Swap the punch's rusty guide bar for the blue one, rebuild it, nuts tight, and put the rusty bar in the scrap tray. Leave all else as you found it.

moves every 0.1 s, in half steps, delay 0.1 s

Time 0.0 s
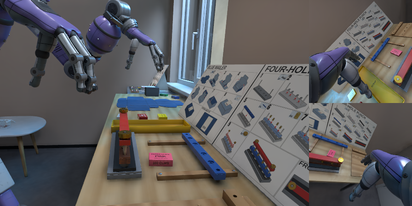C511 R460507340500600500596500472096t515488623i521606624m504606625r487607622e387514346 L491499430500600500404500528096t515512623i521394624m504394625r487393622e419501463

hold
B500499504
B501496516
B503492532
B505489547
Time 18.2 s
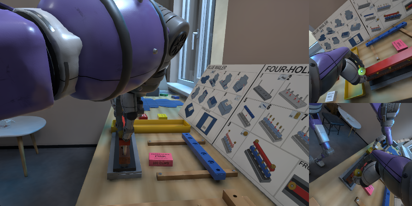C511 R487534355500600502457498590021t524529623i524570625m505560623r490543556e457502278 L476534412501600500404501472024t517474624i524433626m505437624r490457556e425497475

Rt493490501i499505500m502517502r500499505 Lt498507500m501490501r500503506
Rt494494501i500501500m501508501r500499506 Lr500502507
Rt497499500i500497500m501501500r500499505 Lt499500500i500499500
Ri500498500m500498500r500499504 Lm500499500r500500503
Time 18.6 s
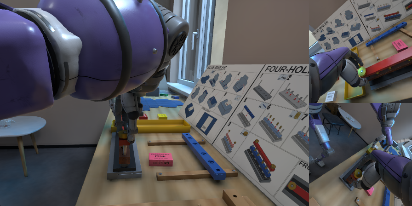C511 R487534355500600502457499590042t516518625i524576626m506576625r490541563e457502278 L476534412501600500404501471041t515482624i524425625m506426625r490460564e425497475

Lr500500502
Rt499500500
Rr500500501
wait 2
R494498501 L501496497
R490494503 L503494496499500503500
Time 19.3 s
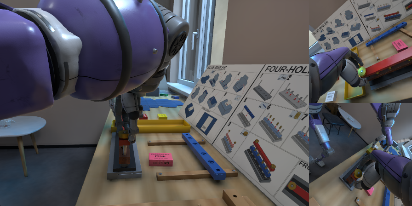C511 R487534355500600502457499590041t515519624i524575626m506575625r490540566e457502278 L476534412501600500404501472041t515481624i524425625m506425625r490460566e426497475

R492492502 L503492496
R498492501500506500500 L502492499500506500500
R500496500500536500500 L500496500500540500500
R500498500501568502500 L498500501500578500500
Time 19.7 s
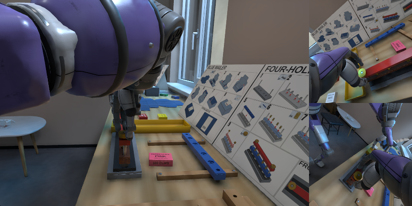C511 R486532356500600501461499592041t515519624i524575626m506575625r490540566e457501277 L477533411500600499403500477041t515481624i524425625m506425625r490460566e426497475

R497500499501586502500 L498500501500598500500
R497500499501590502500 L500498500499604498500e440472541
R500500500501588502500 L500498500497602499500
R500500500501588502500 L501498502497600499500
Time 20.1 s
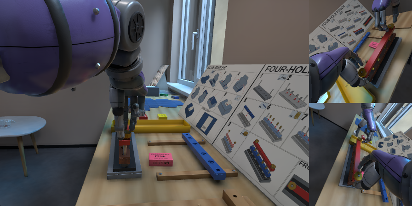C511 R486532355500600501529499596041t515519624i524575626m506575625r490540566e449500266 L476533411499600501415499552041t515481624i524425625m506425625r490460566e412491485

R500500500501590502500 L503500501497602499500
R500500500501590502500 L503500501497594499500
R501502502500590500500 L502498499497560499500
R501500502500584500500e533520544
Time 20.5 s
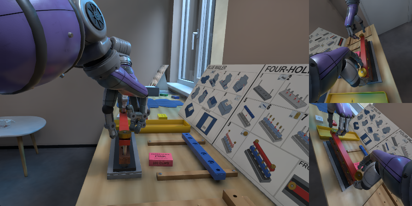C511 R486532355500600502576499565041t515519624i524575626m506575625r490540566e448501267 L477533411500600500459500591041t515481624i524425625m506425625r490460566e414491484

R501498502500554500500 L500500500500504500500
R500498500498520501500
R501500497498504501500
hold
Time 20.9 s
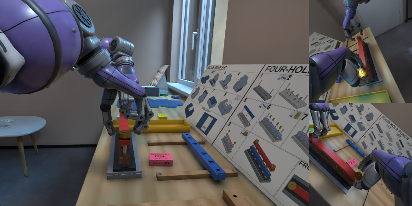C511 R486532356500600502593499537041t515519624i524575626m506575625r490540566e453504273 L477532411500600500463500593041t515481624i524425625m506425625r490460566e415492483

R500502500
R500506500498500501500 L498504501
R499508498496500500500t500503500i500497500m500497500 L497508499t500498500i500502500m500503500
R499506498t500508500i500491500m500492500 L499508498t500492500i500508500m500508500
Rt500512500i500488500m500488500 Lt500489500i500511500m500512500
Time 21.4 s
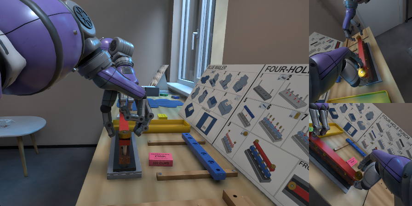C511 R486533355500600500593500537040t515519624i524574626m506574625r490540566e453504273 L476533411500600500463500593040t515481624i524426625m506426625r490460566e415492483

Rt500511500i500488500m500488500 Lt500490500i500512500m500512500
Rt500504500i500494500m500495500 Lt500491500i500505500m500505500
Rt500501499i500498499m500500499 Lt500501500i499500500
Rt501514496i498493497m500494497r500500498 Lt501488496i498506498m500506497r500500499
